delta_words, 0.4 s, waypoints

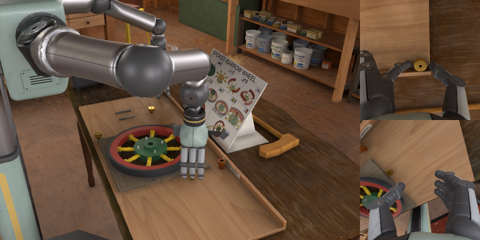R 37 659 893, 0 100 0, -10 0 -99, 64, tips 0 -42 145, 23 40 146, 0 40 146, -23 40 147. L -104 789 1691, -1 100 0, -24 0 97, 37, tips 0 29 145, 23 -99 132, 0 -26 147, -23 -103 129. Base. Camera 1587, 0 49 87, 100 0 0

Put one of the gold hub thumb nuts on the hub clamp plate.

R right 0 close 1t500499500i500500500m500500500r500500500 L right 0 close 14t500492500i500496497m500508500r500501500 B500500500
